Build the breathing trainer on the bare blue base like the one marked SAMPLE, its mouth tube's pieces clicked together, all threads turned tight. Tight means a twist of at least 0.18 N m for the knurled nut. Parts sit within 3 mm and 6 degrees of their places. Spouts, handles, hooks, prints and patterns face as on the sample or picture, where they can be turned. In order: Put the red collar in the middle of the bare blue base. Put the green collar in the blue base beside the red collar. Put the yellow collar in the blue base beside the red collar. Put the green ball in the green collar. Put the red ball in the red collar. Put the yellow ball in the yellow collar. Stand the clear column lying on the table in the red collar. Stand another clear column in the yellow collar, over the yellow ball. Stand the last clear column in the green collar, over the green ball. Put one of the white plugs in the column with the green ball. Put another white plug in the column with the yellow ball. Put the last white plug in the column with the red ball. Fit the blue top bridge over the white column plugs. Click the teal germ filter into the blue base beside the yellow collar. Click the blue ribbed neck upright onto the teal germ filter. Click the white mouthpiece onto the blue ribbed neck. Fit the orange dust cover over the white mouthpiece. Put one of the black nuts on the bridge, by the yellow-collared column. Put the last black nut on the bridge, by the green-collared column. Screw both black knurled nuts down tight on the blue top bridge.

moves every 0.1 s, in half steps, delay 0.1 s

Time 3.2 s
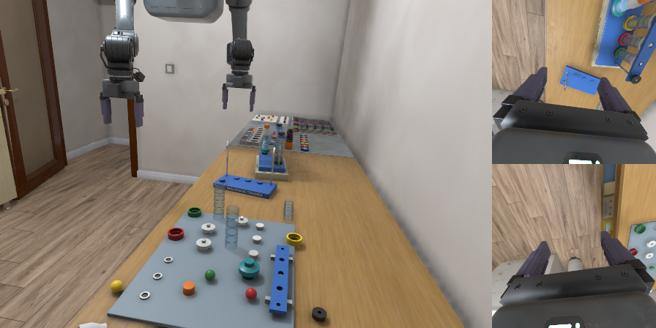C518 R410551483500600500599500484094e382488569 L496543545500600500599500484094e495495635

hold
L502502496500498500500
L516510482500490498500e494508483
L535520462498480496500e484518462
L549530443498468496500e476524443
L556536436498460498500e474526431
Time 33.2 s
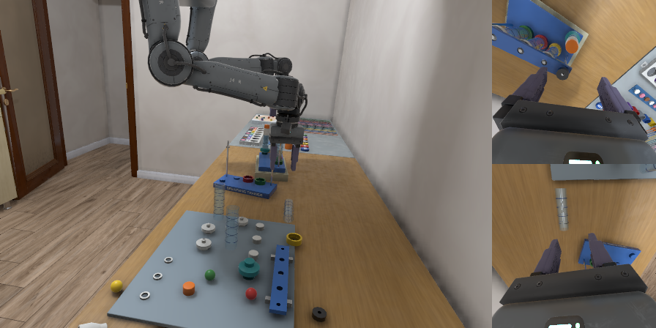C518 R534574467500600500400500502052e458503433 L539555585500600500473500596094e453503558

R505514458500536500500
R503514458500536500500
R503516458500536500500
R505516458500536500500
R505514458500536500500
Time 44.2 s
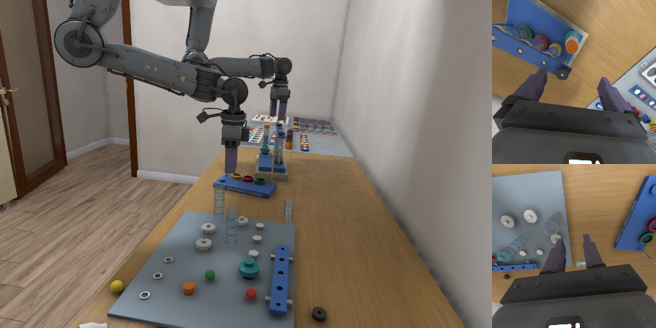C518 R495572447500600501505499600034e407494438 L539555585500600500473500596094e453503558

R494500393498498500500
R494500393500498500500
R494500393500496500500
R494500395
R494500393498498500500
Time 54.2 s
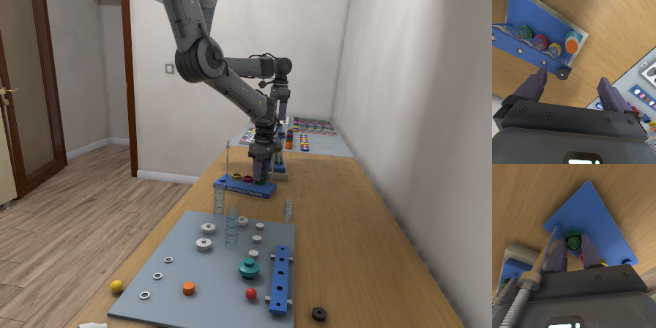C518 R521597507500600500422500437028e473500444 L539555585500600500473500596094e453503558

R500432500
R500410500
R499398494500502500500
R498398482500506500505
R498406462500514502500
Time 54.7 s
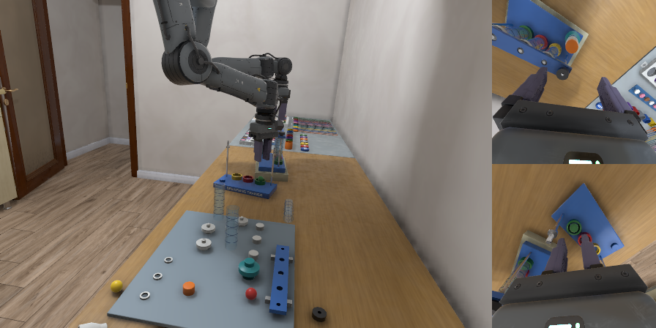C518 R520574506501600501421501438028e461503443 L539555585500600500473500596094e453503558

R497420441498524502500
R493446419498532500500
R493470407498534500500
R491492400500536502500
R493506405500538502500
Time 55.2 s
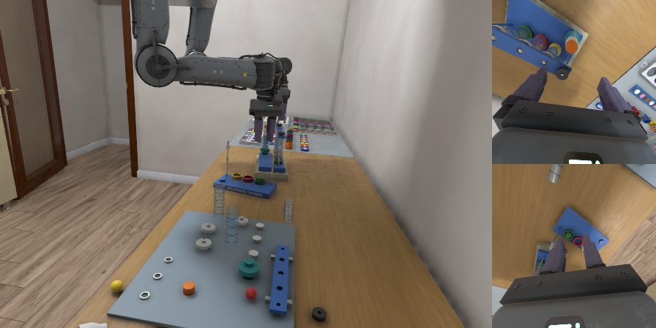C518 R519558486501600500408501461033e442504446 L539555585500600500473500596094e453503558

R493512403498538500500
R493514403498536500500
R493514405500538500500
R493514405500538500500
R495514405500536500500
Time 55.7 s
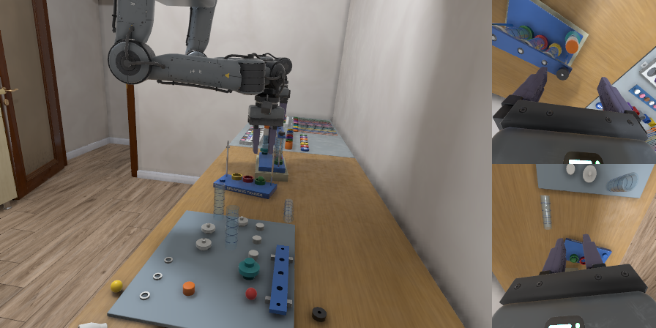C518 R517561462500600500400500493033e433503442 L539555585500600500473500596094e453503558

R495514405498536500500
R495514405498536500500
R493514403500536500500
R493514405500538500500
R493516407498538500500
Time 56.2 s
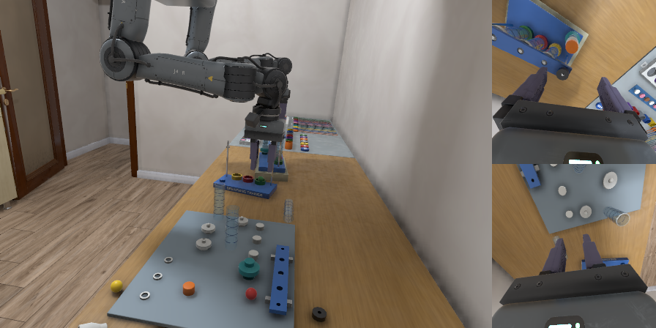C518 R515566432500600501405500532033e430502445 L539555585500600500473500596094e453503558

R495514405498536500500
R495512403500536500500
R495514405500536500500
R493514405498536500500
R493514403498538500500
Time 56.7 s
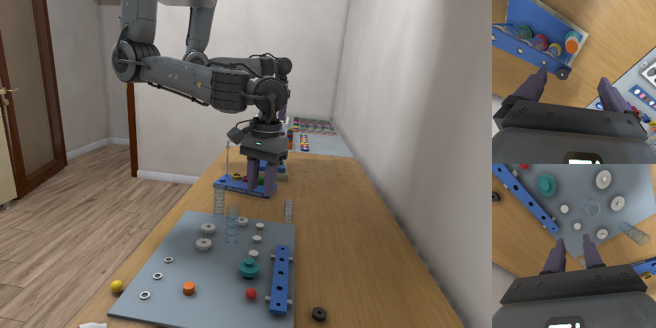C518 R514569408500600501420499560033e436503446 L539555585500600500473500596094e453503558

R493514403498538500500
R495516405498536500500
R495524405500536500500
R494540409500534500500
R495558419498530500500
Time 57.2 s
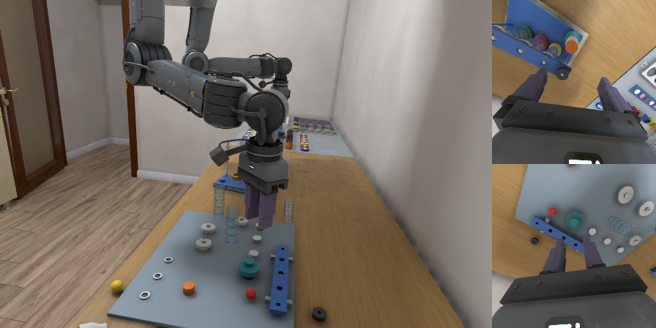C518 R512576378500600501449500586033e447504433 L539555585500600500473500596094e453503558

R495574439498524500500
R494582461498516500500
R498570482e518494470
R499550494500502500500e516496484
R500526500
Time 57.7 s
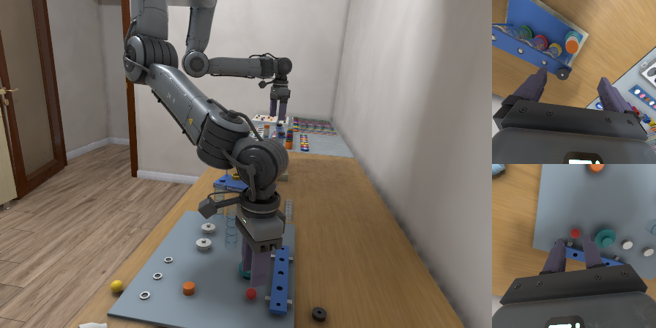C518 R511595366500600500464500593033e452502421 L539555585500600500473500596094e453503558

hold
R500500502
hold
hold
hold
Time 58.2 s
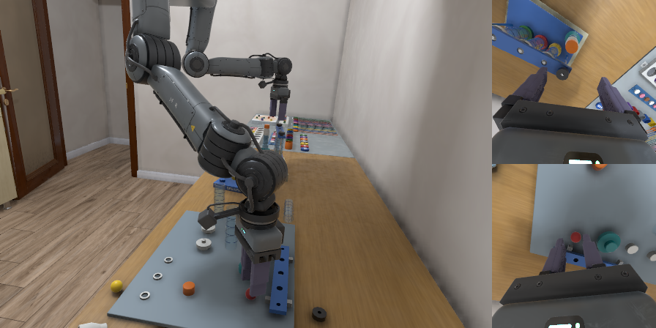C518 R511597366500600500464500593033e452502421 L539555585500600500473500596094e453503558

R500512504
R499526508
R499528506
R502524502
R500514498
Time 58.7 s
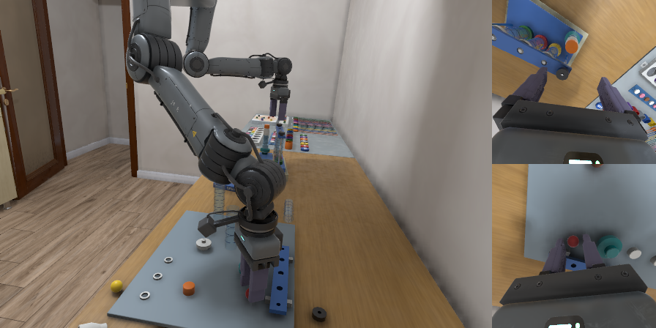C518 R511603367500600500464500593033e454501419 L539555585500600500473500596094e453503558

hold
hold
hold
R500500500500500500496
R500500500
hold
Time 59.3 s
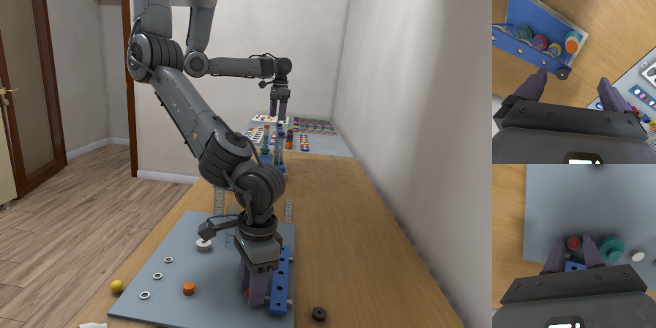C518 R510603367500600500464500593033e454501419 L539555585500600500473500596094e453503558

hold
R500500500500500500496
hold
R500500500500500500496
hold
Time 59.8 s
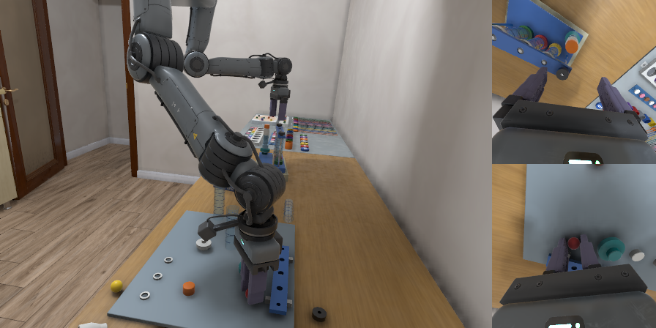C518 R511603367500600500464500593022e454501419 L539555585500600500473500596094e453503558

R500500500500500500496
hold
R500496500500500500496
R502480502
R501462506
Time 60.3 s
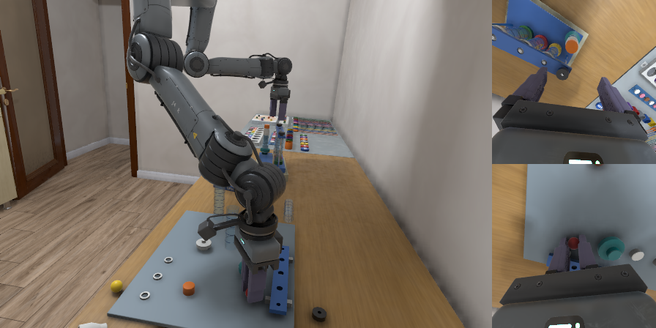C518 R511602367500600500464500593020e454501419 L539555585500600500473500596094e453503558

R501444522500498500500
R505434545500496500500
R510452574500494500500
R513478594500492500500
R514494604500490500500
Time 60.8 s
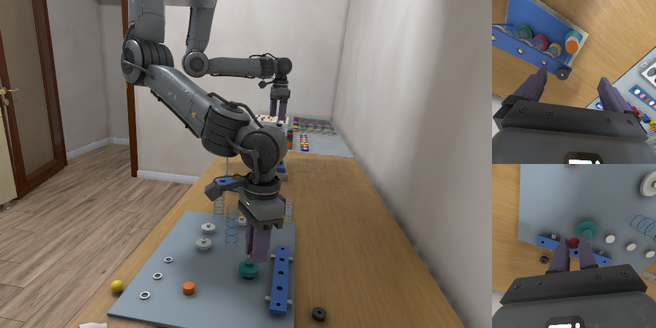C518 R512588379500600499461501592020e446504430 L539555585500600500473500596094e453503558

R512500606502490500500
R512500606502492500500
R510500604500492500500
R508502604500490500500
R506502603502490500500
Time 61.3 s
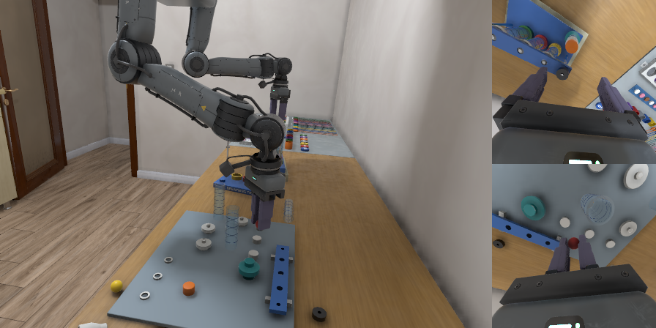C518 R515588409500600499453501588020e436503439 L539555585500600500473500596094e453503558

R506500603502492500500
R504500603500492500500
R502500603500490500500
R500500603500490500500
R500500605500492500500
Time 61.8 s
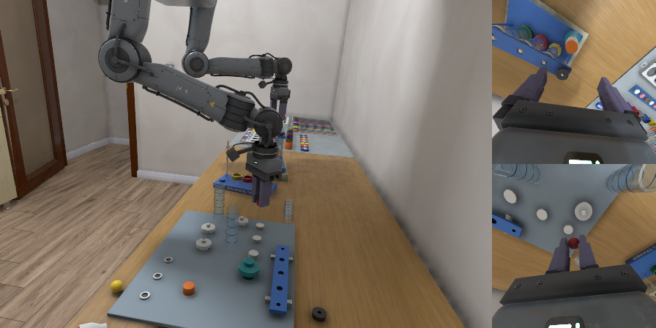C518 R517588438500600500445500583020e431503438 L539555585500600500473500596094e453503558

R498500604502492500500
R496500604502490500500
R494500604500490500500e519502508
R492500602500492500500
R492500604502492500500
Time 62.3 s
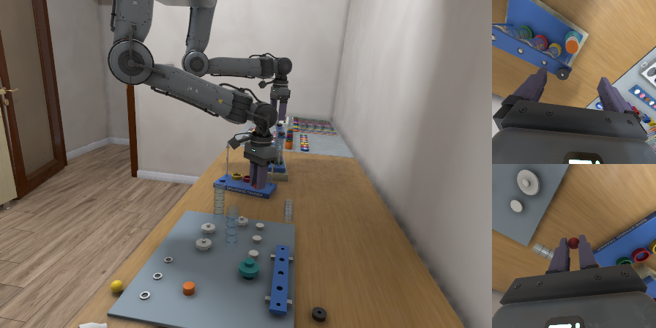C518 R515588470500600500438500578020e436503438 L539555585500600500473500596094e453503558

R490500604500490500500
R488500603500490500500
R486500603500492500500
R486502603502492500500
R487506597502490500500
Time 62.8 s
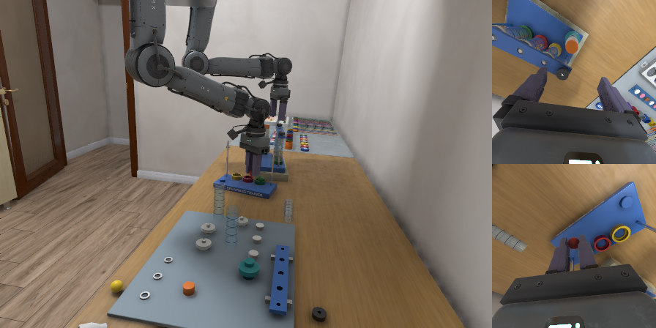C518 R512588496500600499432501573020e444504443 L539555585500600500473500596094e453503558

R488512585500492500500
R492524553500496500500
R495532524
R498522504
hold
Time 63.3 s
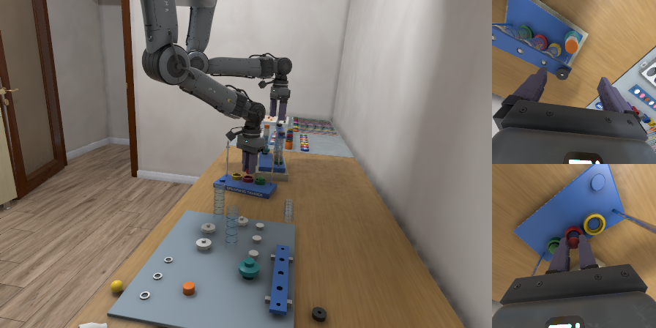C518 R510594512500600500428500570020e451503454 L539555585500600500473500596094e453503558

R500500500
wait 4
R502500498
hold
hold
hold
R498508500
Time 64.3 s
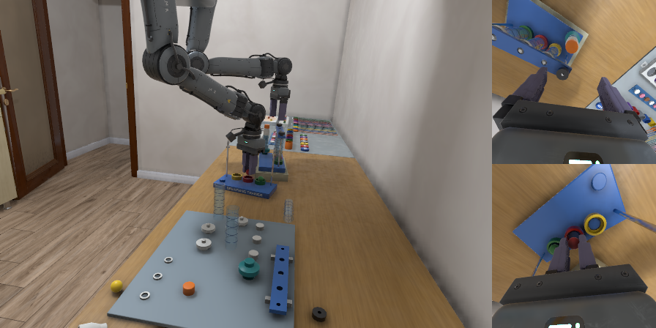C518 R510594512500600500428500570020e451503454 L539555585500600500473500596094e453503558

R498516500
R500516500
R500514500
hold
hold
